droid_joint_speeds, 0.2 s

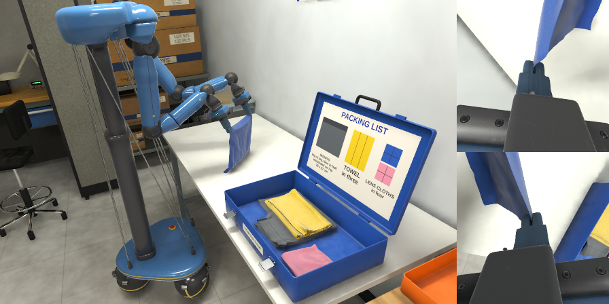R joints -7 -12 131 -15 -98 -40, 418 -229 256, 37 -21 -91, 60 -69 40, 2. L joints -26 26 83 2 -84 -111, 615 -48 255, 36 -20 -91, -60 69 -40, 2. Torso joints 836. Base. Camera -90 -1643 850, 30 85 -43, 93 -36 -7

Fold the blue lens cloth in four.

[0.15, 0.02, -0.17, 0.08, 0.16, -0.09, 1.00, -0.04, 0.09, -0.29, -0.02, 0.17, 0.03, 0.96, 0.000, 0.000, 0.000, 0.00]
